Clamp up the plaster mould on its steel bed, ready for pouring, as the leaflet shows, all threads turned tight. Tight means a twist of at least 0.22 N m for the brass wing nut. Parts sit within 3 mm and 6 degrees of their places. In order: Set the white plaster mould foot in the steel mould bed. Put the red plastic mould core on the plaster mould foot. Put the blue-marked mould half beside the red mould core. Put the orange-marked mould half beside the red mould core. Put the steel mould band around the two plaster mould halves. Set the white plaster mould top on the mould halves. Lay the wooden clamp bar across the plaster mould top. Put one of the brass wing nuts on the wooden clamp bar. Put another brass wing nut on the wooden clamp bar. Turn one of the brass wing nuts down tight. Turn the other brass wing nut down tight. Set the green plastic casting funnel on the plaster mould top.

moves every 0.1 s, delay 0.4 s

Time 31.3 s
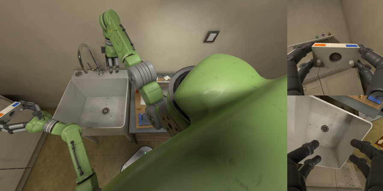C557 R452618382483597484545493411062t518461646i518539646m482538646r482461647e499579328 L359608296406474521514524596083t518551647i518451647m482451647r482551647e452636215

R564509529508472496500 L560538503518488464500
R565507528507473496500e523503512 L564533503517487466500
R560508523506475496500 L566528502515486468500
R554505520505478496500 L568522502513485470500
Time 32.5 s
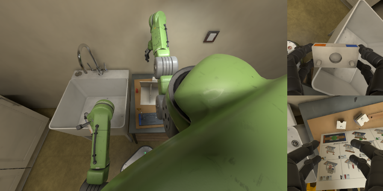C557 R518629416499600499599500489062t518461646i518539646m482538646r482461647e523581340 L430650299451587504448467579083t518551647i518451647m482451647r482551647e456626225

L544492501500488485500
Re500504502 L532493501500491488500e503491506
L517495500500495493500
hold
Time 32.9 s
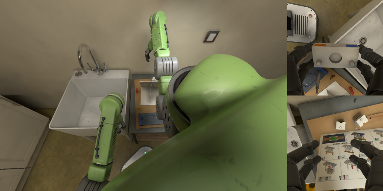C557 R518629416500600500599500489062t518461646i518539646m482538646r482461647e523581340 L460650300482598501423485562083t518551647i518451647m482451647r482551647e458615228

hold
hold
L500499499
hold
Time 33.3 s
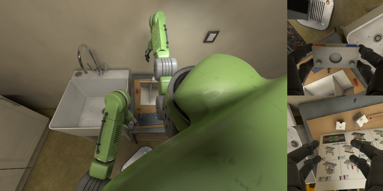C557 R518629416500600500599500489062t518461646i518539646m482538646r482461647e523583340 L475648301499600500414499552083t518551647i518451647m482451647r482551647e459612230

R500499498
R498498497
hold
hold
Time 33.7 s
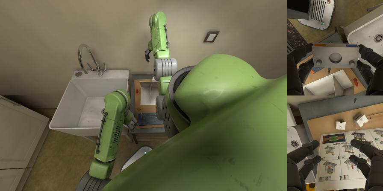C557 R518629416500600500599500489062t518461646i518539646m482538646r482461647e523583340 L475648301499600500414500552083t518551647i518451647m482451647r482551647e460612231

hold
hold
B500499498
B501495488
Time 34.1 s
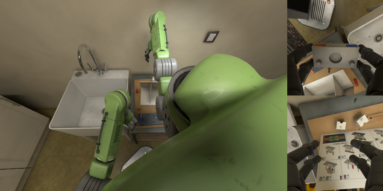C557 R517629416500600500599500489062t518461646i518539646m482538646r482461647e523583340 L475648301499600500414500552083t518551647i518451647m482451647r482551647e459612230

B502488470
R502500499 B503481452
B504476442
B504475440
B504478445
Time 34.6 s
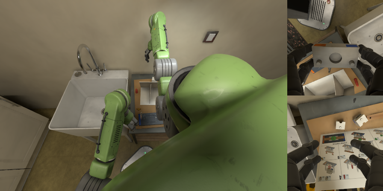C557 R517629416500600500599500489062t518461646i518539646m482538646r482461647e523583341 L475648302499600500414500552083t518551647i518451647m482451647r482551647e460612231

B503484459
B502491478
hold
hold
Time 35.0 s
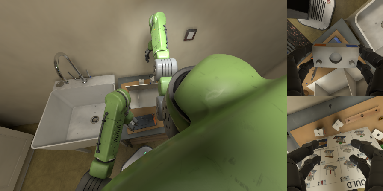C557 R518629416500600500599500489062t518461646i518539646m482538646r482461647e523583340 L475648301499600500414500552083t518551647i518451647m482451647r482551647e460612231

hold
hold
hold
hold
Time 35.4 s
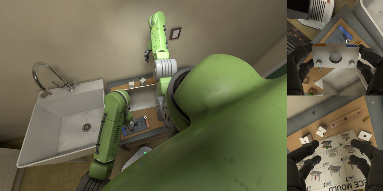C557 R516629414499600500599501489062t518461646i518539646m482538646r482461647e521583338 L474648300499600500414499552083t518551647i518451647m482451647r482551647e458612228

hold
hold
hold
hold
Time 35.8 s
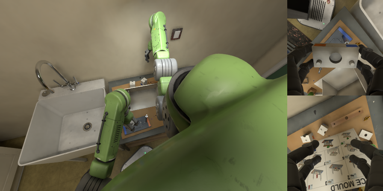C557 R518629416500600500599500489062t518461646i518539646m482538646r482461647e524583341 L475648302499600500414500552083t518551647i518451647m482451647r482551647e460612231

L504504503500490500500
L510509510500479500500e504505511
L514514517501468499500e506504514
L516518520501460499500
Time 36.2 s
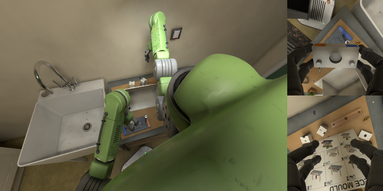C557 R517629415500600500599500489062t518461646i518539646m482538646r482461647e522583340 L475648301499600500414499552083t518551647i518451647m482451647r482551647e459612230

L517522519500457499500e508508518
L516525517500461500500
L511536512500471500500
L507547507501482499500
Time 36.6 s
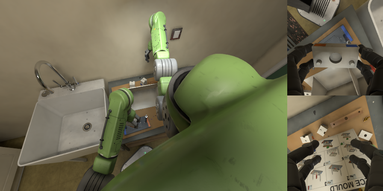C557 R517629416500600500599500489062t518461646i518539646m482538646r482461647e523583340 L478651305500600500404500527083t518551647i518451647m482451647r482551647e461613234

L503555502501492499500
L501556500
L500547498
L500534498
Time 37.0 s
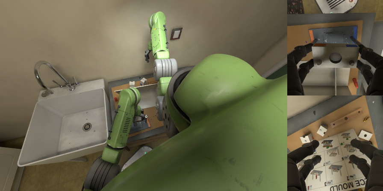C557 R517629415500600500599500489062t518461646i518539646m482538646r482461647e523583340 L484663313499600498403499474083t518551647i518451647m482451647r482551647e464619241

L500518498
L500506498501500500500
L500500498
hold
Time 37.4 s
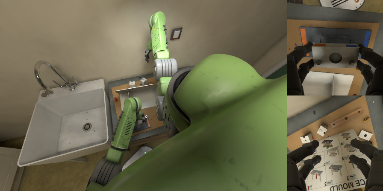C557 R517629415500600500599500489062t518461646i518539646m482538646r482461647e523583340 L485685314500600498405499467083t518551647i518451647m482451647r482551647e464628241

hold
hold
L499499498
L498499498
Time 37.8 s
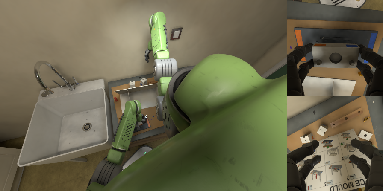C557 R517629415500600500599500489062t518461646i518539646m482538646r482461647e523583340 L485690314500600499405500467083t518551647i518451647m482451647r482551647e464630240

L498499498
hold
hold
L501509499
L502517500500501500500
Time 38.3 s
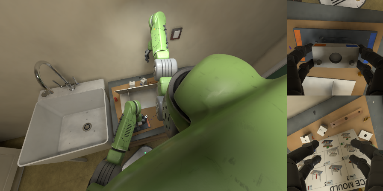C557 R517629415500600500599500489062t518461646i518539646m482538646r482461647e523583340 L485690314500600499405500467083t518551647i518451647m482451647r482551647e463630240

L501516500
L500508500
L499504498
L500502498
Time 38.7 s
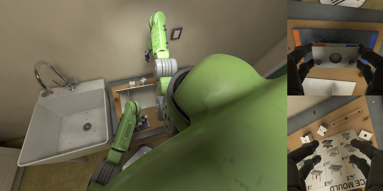C557 R517629415500600500599500489062t518461646i518539646m482538646r482461647e523583340 L485693314500600499405500468083t518551647i518451647m482451647r482551647e463630240

L500502498
L500502499
L500501499
hold
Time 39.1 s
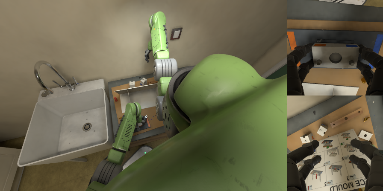C557 R517629415500600500599500489062t518461646i518539646m482538646r482461647e523583340 L485696314500600499405500468083t518551647i518451647m482451647r482551647e463631240

hold
hold
Rt500503500i500497500m500497500r500503500 Lt500479499i500534496m500533496r500464496
Rt500508500i500492500m500492500r500508500 Lt500493500i500512500m500511500r500488500
Rt500503500i500496500m500496500r500504500 Lt500501500i500499500m500499500r500501500
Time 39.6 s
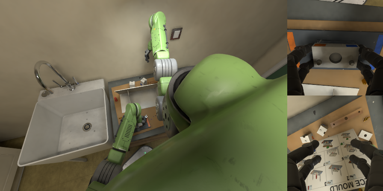C557 R517629415500600500599500489062t518461646i518539646m482538646r482461647e523583340 L485697314500600499405500468083t518551647i518451647m482451647r482551647e464632240

Rt500512498i500482497m500482497r500518497 Lt500501500i500499500m500499500r500501500
Rt500503500i500497500m500497500r500503500 Lt500502500i500499500m500499500r500501500
Rt500504501i500497501m500497501r500503501 Lt500502500i500498500m500498500r500502500
Rt500507499i500491498m500491498r500510498 Lt500506500i500495500m500495500r500505500
Rt500517495i500476492m500476492r500525492 Li500493500m500492500r500507500
Rt500499500i500502500m500502500r500498500 Lm500495500r500504500
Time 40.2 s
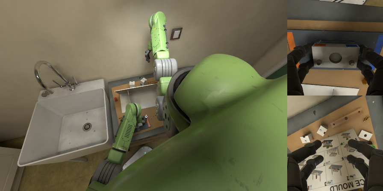C557 R517629415500600500599500489047t518468646i518531646m482531646r482469646e523583340 L485697314500600499405500468088t518553647i518449647m482449647r482553647e463632240

Rt500493502i500510503 Lr500501500
hold
Lt500499500
hold
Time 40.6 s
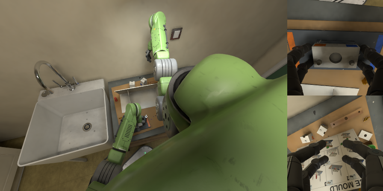C557 R517629415500600500599500489023t518479644i518518644m482518644r482483644e523583340 L485697314500600499405500468097t518558647i518445647m482444647r482557647e464632240

hold
hold
hold
hold
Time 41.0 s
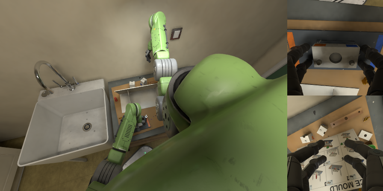C557 R517629415500600500599500489039t518472646i518527646m482527646r482472646e523583340 L485697314500600499405500468101t518559647i518442647m482442647r482559647e464632240

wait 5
L500498499
L500493499
L500486499
L500474498
L500463498
L500450499
R498499497 L500443499
R489502493500502500500 L500445499
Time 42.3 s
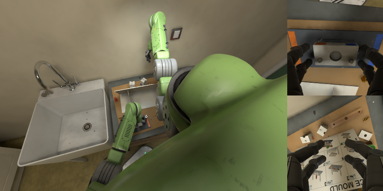C557 R517629415500600500599500489039t518472646i518527646m482528646r482472646e523583340 L485695314500600499405500468101t518558647i518442647m482442647r482559647e463631240

R477505488500505500500 L499454498
R462509483500508500500 L490468494499500499500
R452512479500510500500 L477480489498500497500
R445513475500512499500 L462490482497500495500
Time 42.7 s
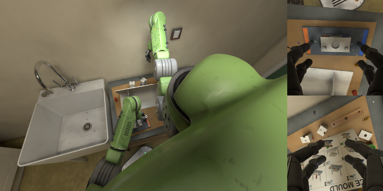C557 R517629415500600500599500489039t518472646i518527646m482528646r482472646e523583340 L485676314500600500405500468101t518558647i518442647m482442647r482559647e464626241

R442514473500513499500 L451496476497500494500
R441515473501512500500 L443500471497500494500
R443515473501512500500 L440503469497500493500
R444515473500513500500 L440504467498500493500
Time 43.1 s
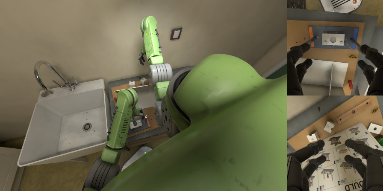C557 R503633409500600500598500479039t518472646i518527646m482528646r482472646e516589335 L480661312502600499405502468101t518558647i518442647m482442647r482559647e462620240

R444516474500513499500 L441506466498500493500
R443517474501513499500 L441507465498500494500
R443517473502513499500 L441507464498500494500
R444519471502513499500 L443506461499500494500
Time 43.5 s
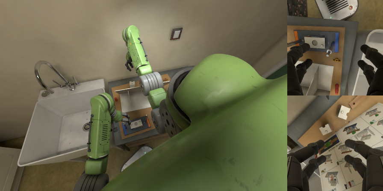C557 R479639399501600501592499461039t518472646i518527646m482528646r482472646e507596329 L459661302512599495406510468101t518558647i518442647m482442647r482559647e454620230

R445520470503513498500 L444506459500500494500
R451523470504514497500 L446506456500500495500e491485493
R459526470505514497500 L448506454501500495500e490487496
R475532471506512496500 L451506452502500496500e488491496
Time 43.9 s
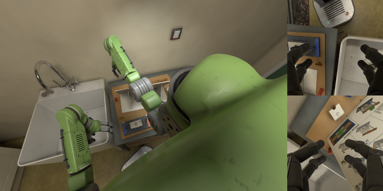C557 R459646390503600501584498447039t518472646i518527646m482528646r482472646e495602325 L438663290522597494407519468101t518558647i518442647m482442647r482559647e450617222

R489537473506510496500e494515489 L454506449502500496500e487496497
R501542479506508496500e501523482 L458505446503500497500e486495495
R506545485505506498500e502518490 L462505443504499497500e485495494
R507542491503503499500 L466506440504499498500e486498492
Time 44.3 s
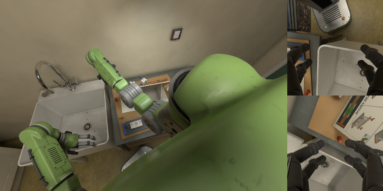C557 R436657377509599505571497429039t518472646i518527646m482528646r482472646e485607320 L413666271532595495410529468101t518558647i518442647m482442647r482559647e447612218

R504529497 L470504438505499499500e486497490
R502517499 L477506435505499501500
L483503434505499503500
R501499499500500500500e499498501 L492503432503500505500e503505487
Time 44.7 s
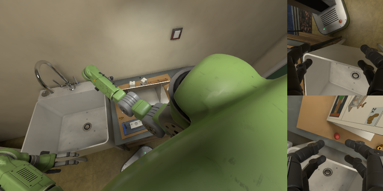C557 R433671369516598511562499422039t518472646i518527646m482528646r482472646e484615313 L397667252538593500412536469101t518558647i518442647m482442647r482559647e442610216

L501502431501500508500
L514499434499500512500
L525496437496500516500
L533495446493500518500
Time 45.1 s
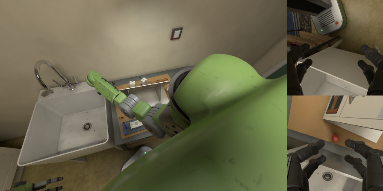C557 R434682367517598513561500421039t518472646i518527647m482528646r482472646e485617311 L386669227539592509413540470101t518558647i518442647m482442647r482559647e438608211

L535494456491500518500
L531495469492500515500
L523496480494500510500
L512498489496500505500
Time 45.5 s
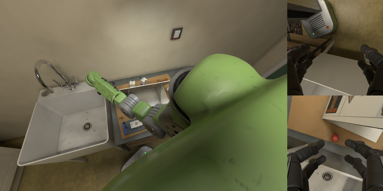C557 R434681368517598513561500421039t518472646i518527647m482528646r482472646e485617312 L389669197523597511408525470101t518558647i518442647m482442647r482559647e449611209

hold
hold
hold
hold
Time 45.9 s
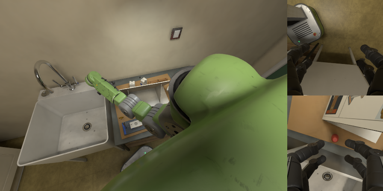C557 R434681367517598513561500421039t518472646i518527647m482528646r482472646e484617312 L400667182501600502405502468101t518558647i518442647m482442647r482559647e466614216

hold
R502500501 L502500501
R502500501 L503500501
R502499501
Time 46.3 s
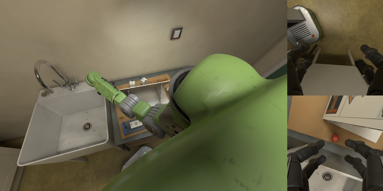C557 R434681368517598513561500421039t518472646i518527647m482528646r482472646e484617312 L401667181500600500405500468101t518558647i518442647m482442647r482559647e468614217

hold
hold
hold
R501509499
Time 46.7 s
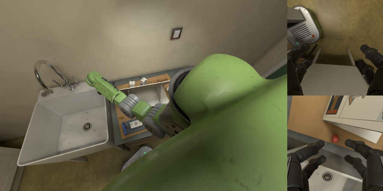C557 R434682368517598513561500421039t518472646i518527647m482528646r482472646e484617312 L401667181500600500405500468101t518558647i518442647m482442647r482559647e468614217

R502519499
R502525499
R502525499
R501523499
R501520499
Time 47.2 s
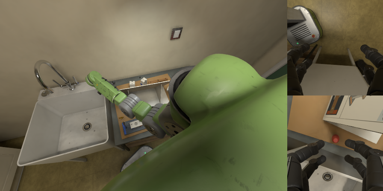C557 R434683368517598513561500421039t518472646i518527647m482528646r482472646e484617312 L401667181500600500405500468101t518558647i518442647m482442647r482559647e468614217

R500511500
hold
hold
hold
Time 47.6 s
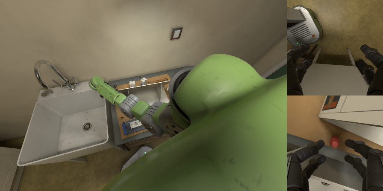C557 R435693368517598512561499421039t518472646i518527647m482528646r482472646e484619312 L401667181500600500405500468101t518558647i518442647m482442647r482559647e468614217

Rt500505500i500495500m500496500r500505500
Rt500511500i500489500m500490500r500510500
Rt500511500i500488500m500489500r500511500
Rt500511500i500489500m500489500r500511500
Rt500505500i500495500m500496500r500504500
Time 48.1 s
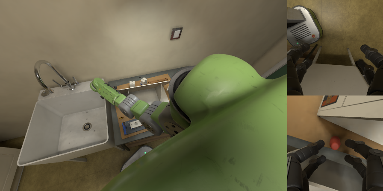C557 R435696368517598513561500421039t518472646i518527647m482528646r482472646e483619313 L401667181500600500405500468101t518558647i518442647m482442647r482559647e468614217

Rt500499500i500500499m500496501r500504501
Rt500505498i500492497m500496499r500504499
Rt500513495i500481493m500485494r500515494
Rt500521491i500472487m500476487r500524487
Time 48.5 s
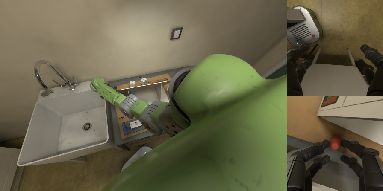C557 R435696368517598513561500421019t518483647i518517647m482517646r482483646e483619313 L401667181500600500405500468101t518558647i518442647m482442647r482559647e468614217

Rt500522490i500469485m500477488r500523487
R501492499t500522489m500482490
R501480499t500522490
R502465497
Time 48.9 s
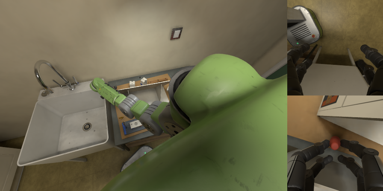C557 R435696368517598513561500421017t518484647i518516647m482510645r482490645e483619313 L401667181500600500405500468101t518558647i518442647m482442647r482559647e468614217

R504453492
R507446483499500501500
R511445473498499502500
R516452463497499502500
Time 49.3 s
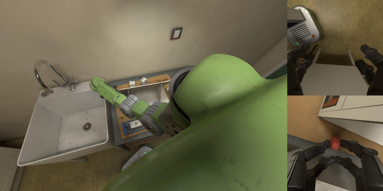C557 R435693368517598513561500421015t518485646i518516647m482505642r482495642e484619312 L401667181500600500405500468101t518558647i518442647m482442647r482559647e469614217

R521460454496500502500
R528470450496501501500
R534479449497502501500
R541489452497504501500
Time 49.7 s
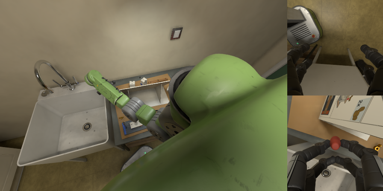C557 R437672361514598512561501421015t518485647i518516647m482505642r482495642e489618307 L401667181500600500405500468101t518558647i518442647m482442647r482559647e469614217

R547497456497506501500
R551506461498508499500
R551514464499511497500
R545522465500514495500
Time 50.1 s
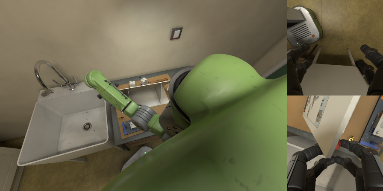C557 R446660345511599509561501421015t518485647i518516647m482505642r482495642e503618295 L401667181500600500405500468101t518558647i518442647m482442647r482559647e468614217

R533529467502516494500e534500479 Le500501500
R521537472502515494500
R511545480502511495500
R505544488501506497500 L500501500
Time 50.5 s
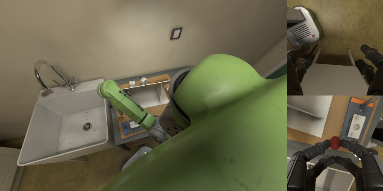C557 R467660326510599506552500414015t518485647i518516647m482505642r482495642e522620281 L401667182500600500405500468101t518558647i518442647m482442647r482559647e468614217

R501536495500503499500
R500523498
hold
R501501500
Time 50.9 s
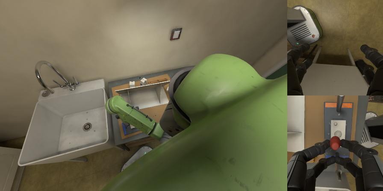C557 R477676315519598507534500406015t518485647i518516647m482505642r482495642e533625275 L401668182500600500405500468101t518558647i518442647m482442647r482559647e468615218

hold
hold
R503501500
R506503501
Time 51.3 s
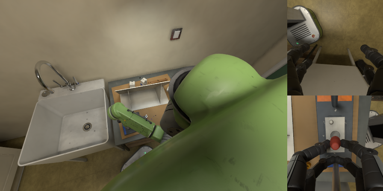C557 R477686313520598506531500405015t518485647i518516647m482505642r482495642e534630274 L401668182500600500405500468101t518558647i518442647m482442647r482559647e468615217

R508504502
R507503502
R505503501
R502504500500500499500
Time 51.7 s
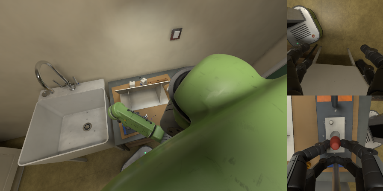C557 R477686313520598506531500405015t518485647i518516647m482505642r482495642e534630274 L401668182500600500405500468101t518558647i518442647m482442647r482559647e468615217

R500504500
R500504500
R500504500
R501503500
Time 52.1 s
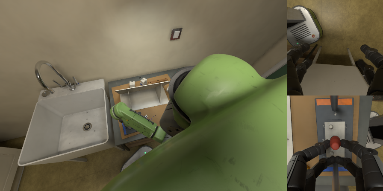C557 R480688314520598506531500405015t518485647i518516647m482505642r482495642e535630273 L401668182500600500405500468101t518558647i518442647m482442647r482559647e468615217

R501503500
hold
R500501500
hold
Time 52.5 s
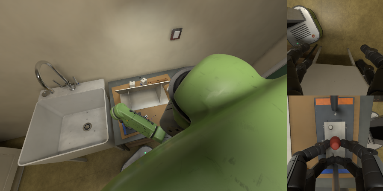C557 R480690314521598506531499405015t518485647i518516647m482505642r482495642e535631273 L401668182500600500405500468101t518558647i518442647m482442647r482559647e468615217

hold
hold
R501500500
Rt500516493i500476489m500487493r500514493
